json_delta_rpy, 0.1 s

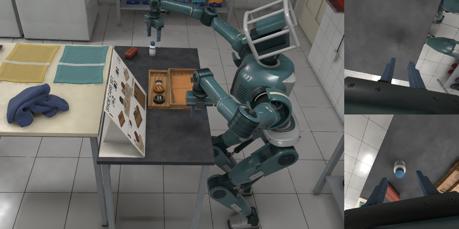R 533 -487 120, 0 3 -100, -70 72 2, 66. L 333 167 126, 0 0 -100, -100 -3 0, 30. Base. Camera 518 1301 1162, -5 -74 -67, -100 2 6

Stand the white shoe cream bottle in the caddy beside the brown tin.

{}
